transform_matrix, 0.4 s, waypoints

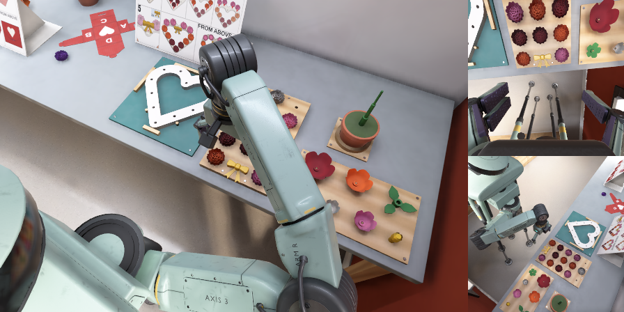R 539 -41 1037, 0 0 -100, 0 -100 0, 120. Base. Camera 269 -229 1590, 40 27 -87, 54 -84 -1
matrix: 1.000 0.000 -0.001 0.539 0.000 -1.000 -0.001 -0.041 -0.001 0.001 -1.000 1.037; gripper: 0.120
base: 0.000 0.000 0.000

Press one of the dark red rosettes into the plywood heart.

matrix: 1.000 0.000 0.000 0.539 0.000 -1.000 0.000 -0.040 0.000 0.000 -1.000 1.037
base: 0.026 0.057 0.053
